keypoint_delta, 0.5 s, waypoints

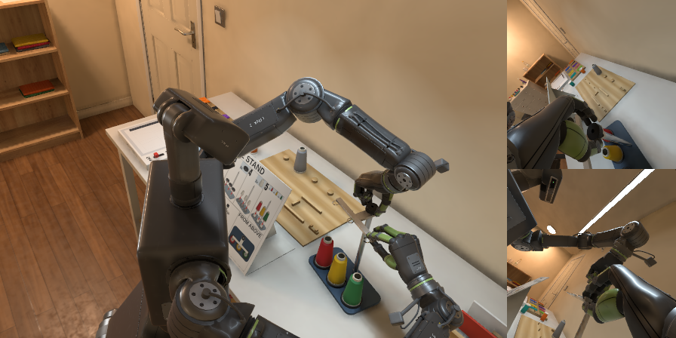R 312 751 706, -41 34 85, -14 -94 31, 4, tips 15 35 125, 25 53 126, 6 54 125, -10 43 56, -22 42 51. L 323 729 797, -1 100 0, 38 0 -92, 30, tips 15 -24 124, 24 -69 125, 7 -69 125, -10 -40 66, -21 -39 60. Base. Camera 1008, 2 61 79, 100 -2 0

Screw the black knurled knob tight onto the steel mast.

R498500500501495503503504500t501512496i497491497m499500499r500500500l500500500 L499500501499500506503500491t500499500i500506500m500506500r500500500l501500500 B500500500
